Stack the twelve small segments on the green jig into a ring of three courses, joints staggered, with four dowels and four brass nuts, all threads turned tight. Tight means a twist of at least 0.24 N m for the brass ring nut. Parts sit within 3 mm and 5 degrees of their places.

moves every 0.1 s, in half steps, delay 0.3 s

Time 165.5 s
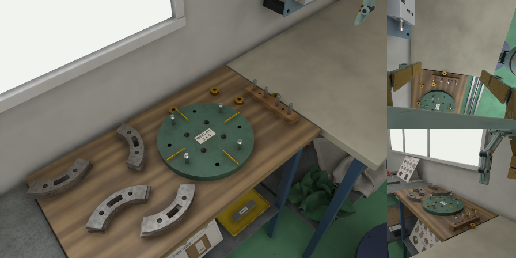C548 R591619467500600500564500423176e649456400

hold
B503500500
B511500500
B522500500
B532499501
B541499501
B550500501
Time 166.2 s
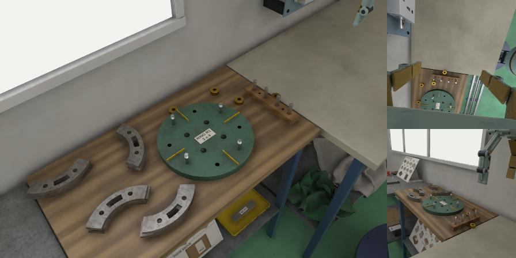C548 R588619464500600500564500423176e646456397

B556499501
B560498501
B562499501
B563499502
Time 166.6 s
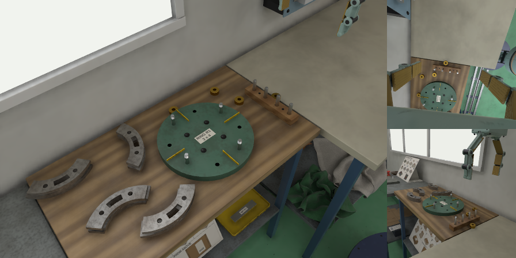C548 R571619451500600500565500424176e630456384

B562499502
B558499501
B553498501
B546499501
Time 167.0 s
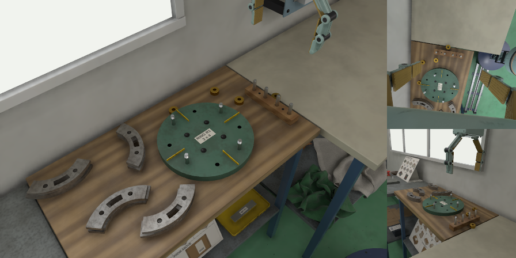C548 R549619433500600500565500424176e608456367

B537499501
B528499500
B517500500
B507500500
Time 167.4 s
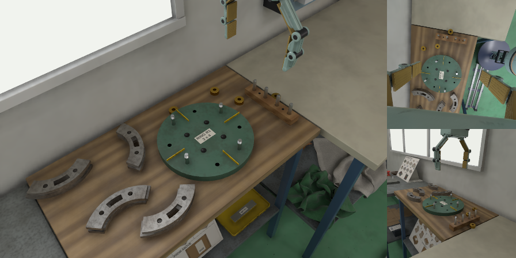C548 R533619419500600500565500424176e592456354

hold
hold
hold
hold
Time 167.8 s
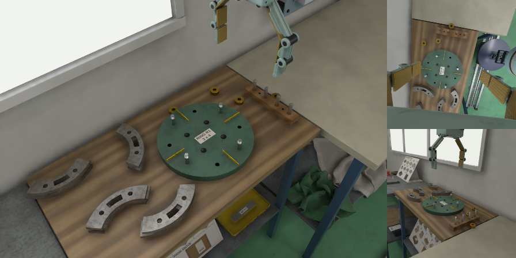C548 R530619417500600500565500424176e588456351

R493506492500500500460
R485512479500500500460
R473522460500498500460
R459532443500496500460
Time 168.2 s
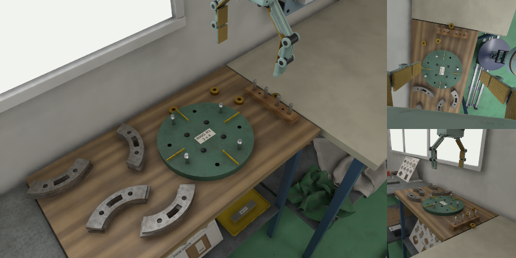C548 R530619417500600500565500424176e588456351

R446542427500496500460
R440550416500498500460
R439552410501498502460
R437550411499496503460
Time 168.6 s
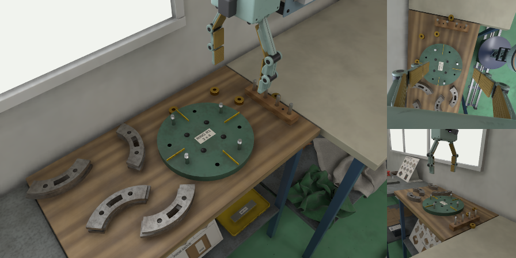C548 R521626405501600500567500425136e581458348

R437550411497496503460
R437552411497496503460
R437552411497496503500
R437552411497496503500
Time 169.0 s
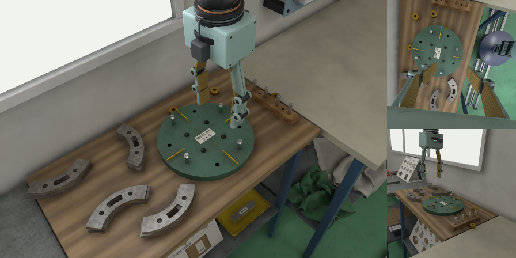C548 R508637386502600501568500427084e568462342

R437552411497496503500
R439552410
R440560416497496505500
R445566425
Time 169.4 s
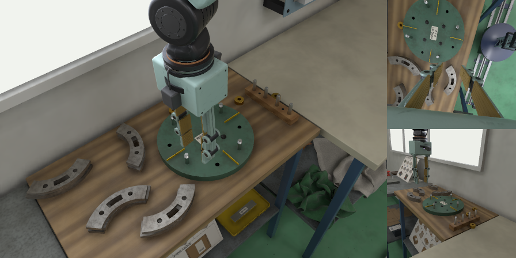C548 R494649366502600501570500429059e554468335

R459568442495498504500
R471562461495498504500
R486550481
R493536492
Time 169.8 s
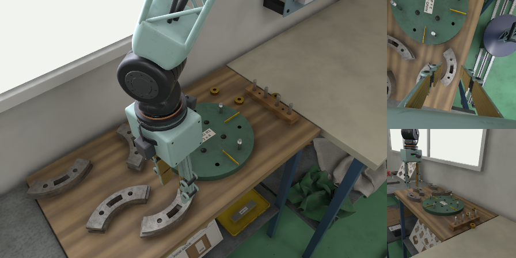C548 R483663350502600501571500430059e539477329

R497522499
R500512500
R501504502
hold
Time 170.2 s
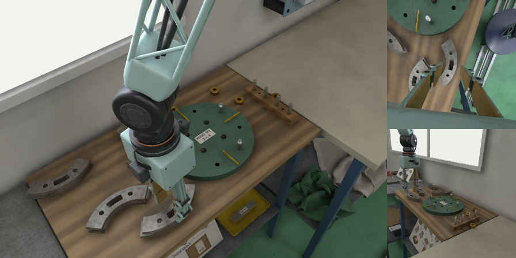C548 R481671347501600500572499430059e533482330

hold
hold
R501510502
R504520505
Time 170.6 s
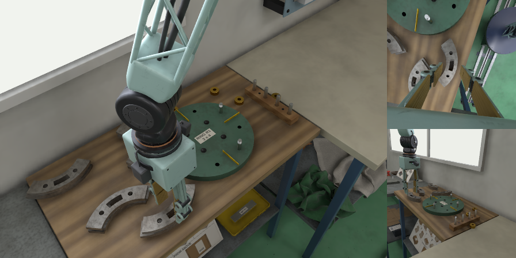C548 R481672347500600500572500430059e532482330

R504526505
R503526503
R503520501
R500512500
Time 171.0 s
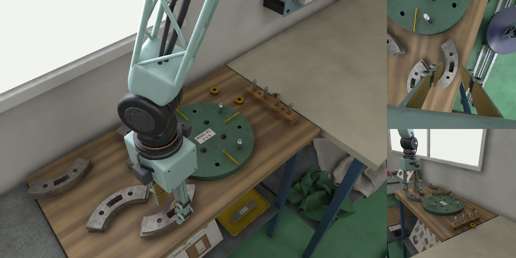C548 R481675348500600499572500430059e531485332

hold
hold
hold
hold
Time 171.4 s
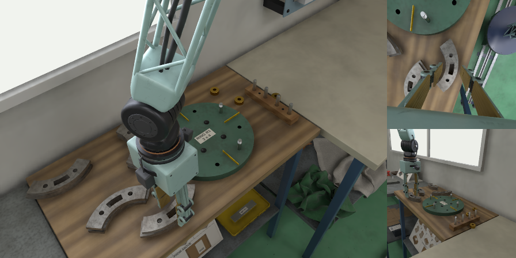C548 R481678348500600500572500430059e529487332

hold
R500500500500500500460
R500500500500500500460
R500500500500500500460
R500500500500500500460
R500500500500500500460
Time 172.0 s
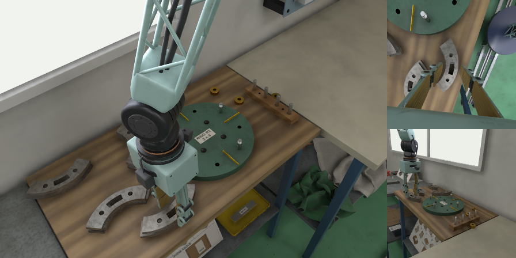C548 R481678348500600500572500430057e529486332

hold
hold
hold
hold
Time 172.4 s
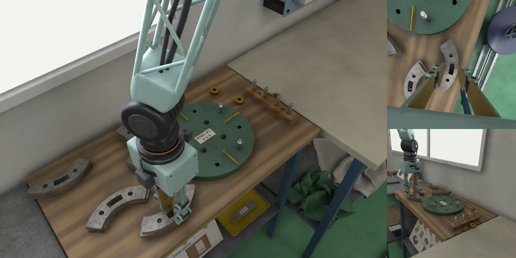C548 R481678348500600500572500430041e529486332

hold
R500488500
R500472500
R501446504500506500500
R500430513500514500500
R497442530500532500500
R493466550500552500500
R491488566500568500500
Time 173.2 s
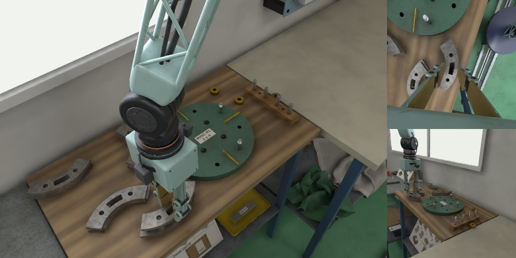C548 R481670349500600500569500428041e535480331

R493494573500578500500
R491498578502582499500
R493498578502582499500
R492498576503580501500
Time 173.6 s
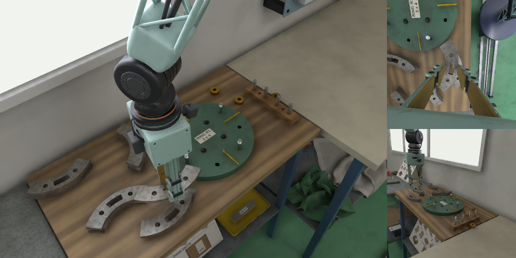C548 R480664360500600499533499406041e538480338

R492498576505580503500
R492498576504582501500
R492498576502582499500
R492498576503580501500
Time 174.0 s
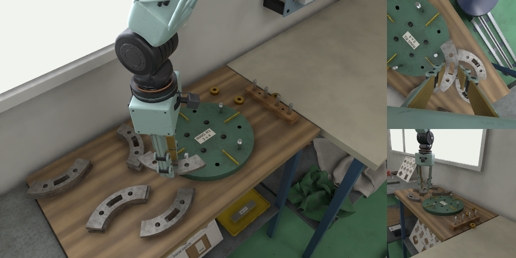C548 R478664377500600498471498404041e539483348

R492498576504580501500
R492496576504582501500
R492498574504580501500
R493500565503570501500
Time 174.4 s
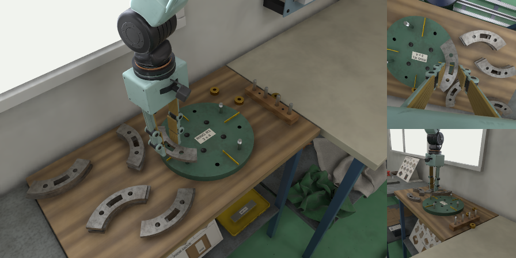C548 R477664394500600498420499439041e539488357

R494500554503558501500
R497504539504542501500
R497508524504526501500
R498508513503512501500
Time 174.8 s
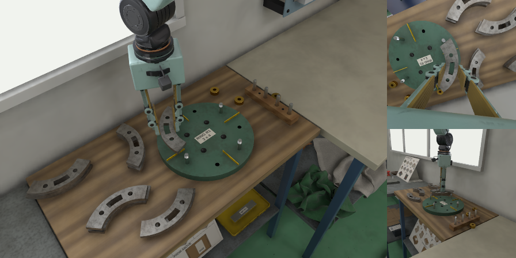C548 R475664409500600499400500492041e540492365

R499504504500504500500
R500502500500502500500
R500498500
hold
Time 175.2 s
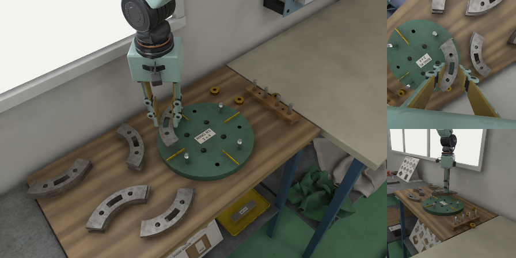C548 R475667414499600500400499510041e539494367

hold
R502504499
R504512501
R503522501
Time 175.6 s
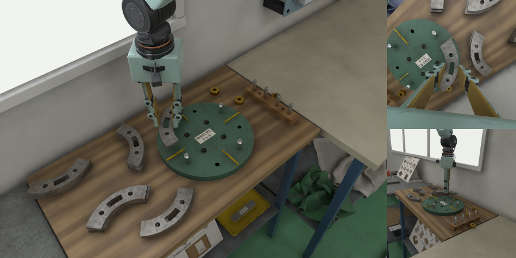C548 R475667414499600500401499510041e539494367

R502530499
R500536500
R500534500
R500522500
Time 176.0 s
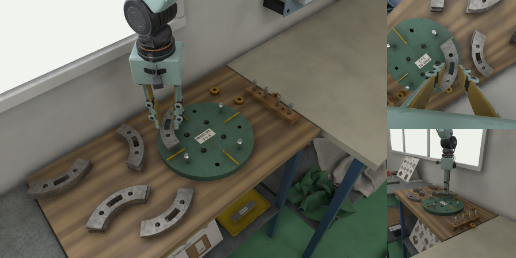C548 R475671414499600500401499510041e537497369

R502510499
R502502499
hold
hold
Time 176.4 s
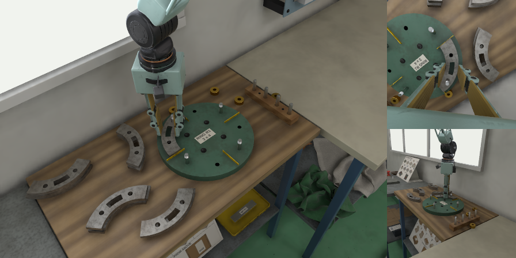C548 R475677414500600500401500510041e535500370

R499502498500500500517
hold
hold
R500500500
hold
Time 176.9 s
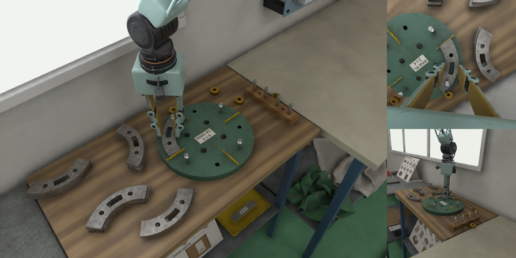C548 R475678414500600500401500510043e535501370

hold
R500494500
R500482500
R501464497
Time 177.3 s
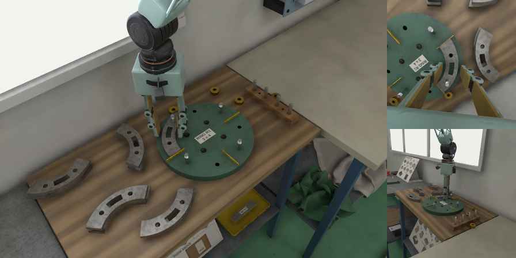C548 R475678414500600500401500510058e535501370

R501446496500502500500
R502446479500506500500
R505462455500514500500
R507482427499522498500
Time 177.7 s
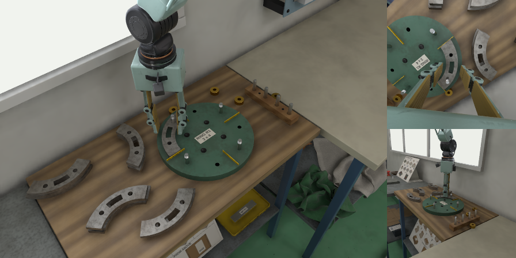C548 R475671413499600500401499511058e538496368

R510492403499528498500
R510498390499532498500
R512500383497534499500
R511500381497534499500
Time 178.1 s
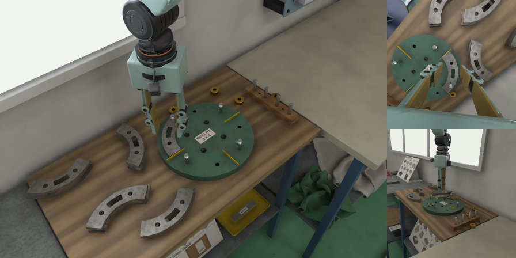C548 R477665399499600501403499526058e539488358

R511500379497534499500
R511500381496534499500
R511502386495532497500
R509508401495528497500
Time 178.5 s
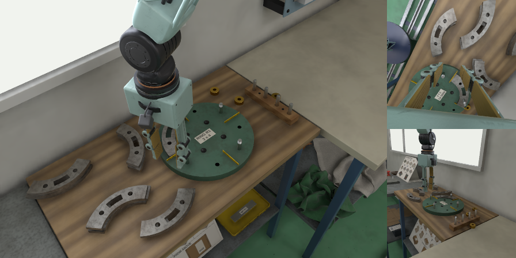C548 R479665373499600502413498550058e538482343

R505524423496522499500
R506532452496514499500
R503534476496506499500
R500528492496502499500
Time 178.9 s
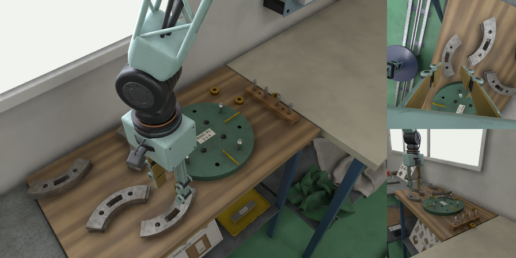C548 R481667352500600502426498567058e536480331

R501518497
R500508500
hold
hold
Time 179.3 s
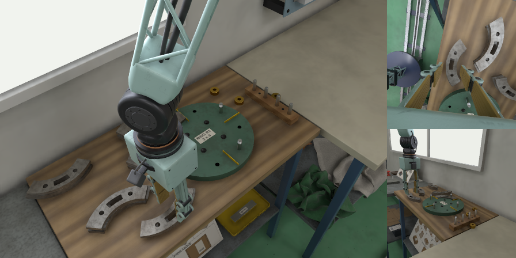C548 R481673348500600501428500570058e532483331

hold
R497510497
R494522494
R493532492
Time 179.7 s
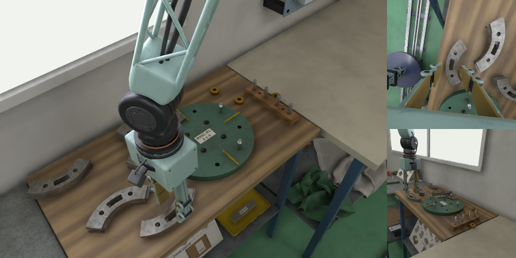C548 R481673348500600500428500570058e532483331

R494530495
R496522499
R500512500
hold
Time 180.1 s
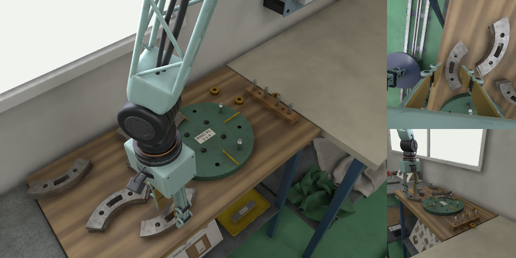C548 R480679347500600500428500570058e527488331

R500500500
hold
hold
R500500500500500500460
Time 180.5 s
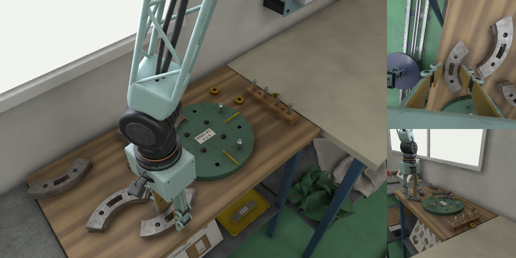C548 R480681347500600500428500570058e526489332

R500500500500500500460
R500500500500500500460
R500500500500500500460
R500500500500500500490
R500500500500500500490
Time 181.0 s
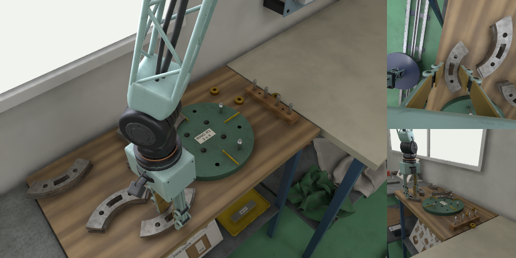C548 R480681347500600500428500570041e526489332

R500500500500500500490
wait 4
R500488500
R500470500
R503442503
R507422510500496500500
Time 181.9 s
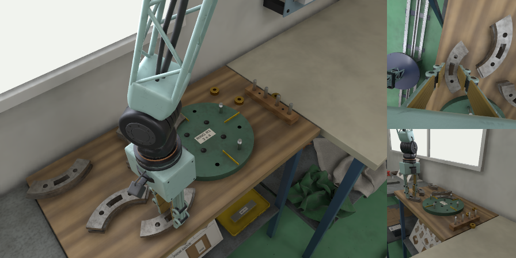C548 R480681347500600500428500570041e527488332

R523430528500490500500
R541454550500484500500
R561480575499478498500
R575492592499472498500
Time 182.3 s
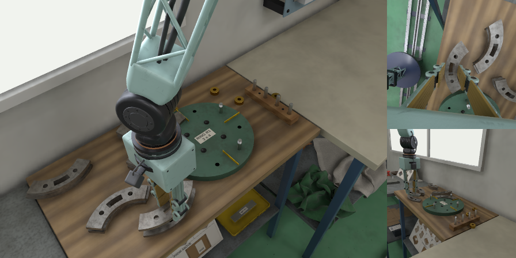C548 R481668349500600500427499568041e537479331

R579498599502470499500
R581498600501470497500
R581496600503470497500
R581498600503470497500
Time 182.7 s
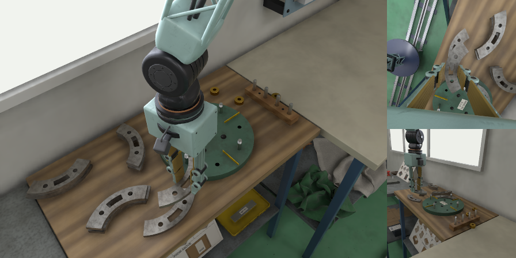C548 R495665366499600499415500553041e547475344

R581498598505470496500
R578498597505470496500
R568498586503474497500
R557500570503478497500
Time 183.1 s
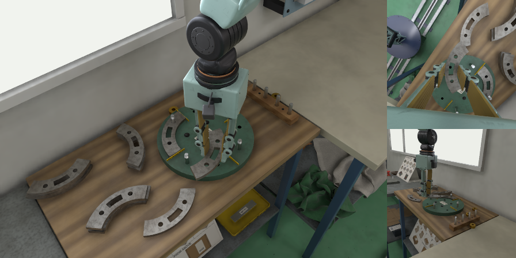C548 R513664387499600498405499532041e558474358

R540504548505484496500
R524508530506490498500
R511508515
R504508507501498497500
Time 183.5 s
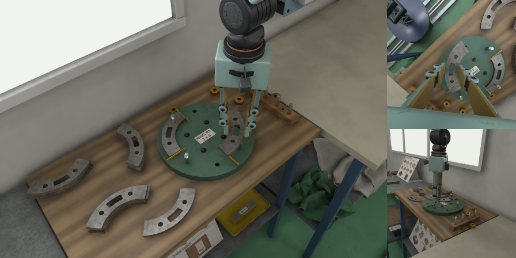C548 R527665404499600498401500514041e566475368

hold
hold
hold
R499498498501500502500
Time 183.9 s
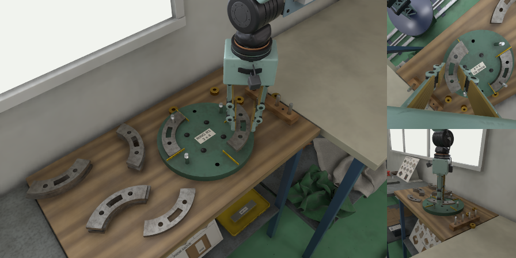C548 R529667408500600500401501510041e565477370

hold
hold
R501504502
R501512502
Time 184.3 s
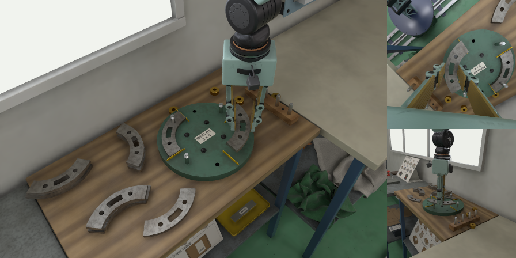C548 R529667408500600500401500510041e565476370

R500524500
R500530500
R500534500
R500530500
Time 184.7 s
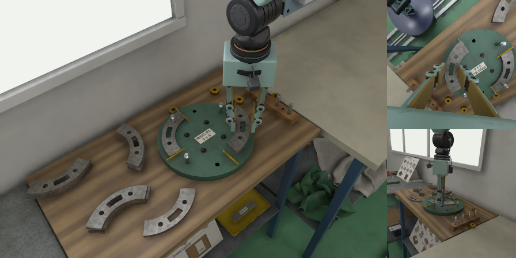C548 R529669408500600500401500510041e564479372

R500522500
R500510500
R500502500
hold
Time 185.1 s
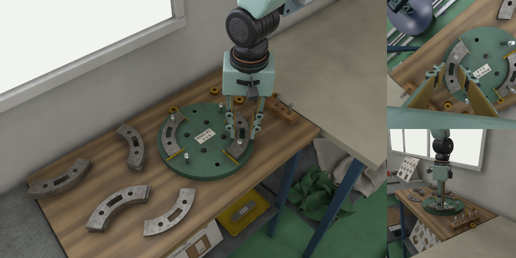C548 R529677408500600500401500510041e560483376

hold
hold
R500500500500500500517
hold
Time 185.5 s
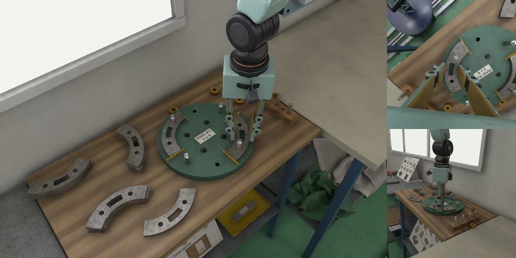C548 R529678408500600500401500510041e560484376

hold
hold
hold
hold
R500494500
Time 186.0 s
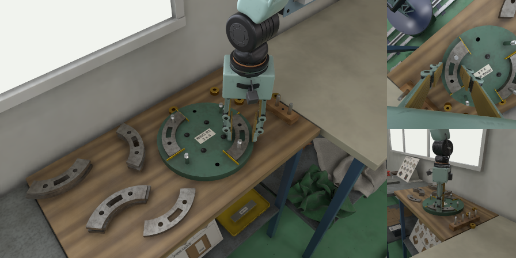C548 R529678408500600500401500510058e560484376

R500480500
R497460497
R493442492500502500500
R482446474499508498500
R462466451499516498500
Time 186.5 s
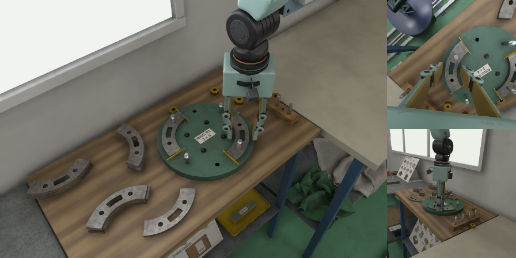C548 R529673408500600500401500510058e562480373

R440488429500522500500
R426498410498528501500
R419500402498530501500
R419502400498532501500
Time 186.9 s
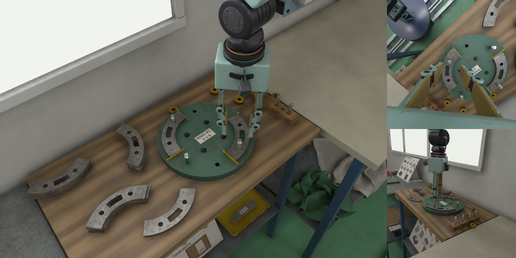C548 R521665398500600501402500521058e561475363

R418500398498532501500
R418500398497532503500
R417502396497530503500
R418500398497530503500
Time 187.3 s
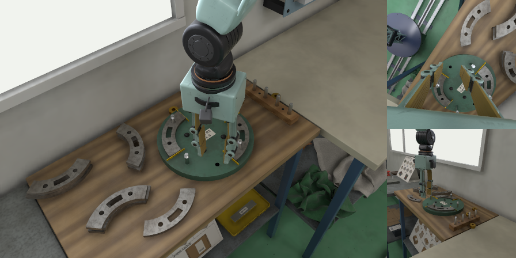C548 R504665377501600502410501544058e549475348

R425508406495528504500
R438520423495524504500
R456530447495518504500
R476536470497510503500
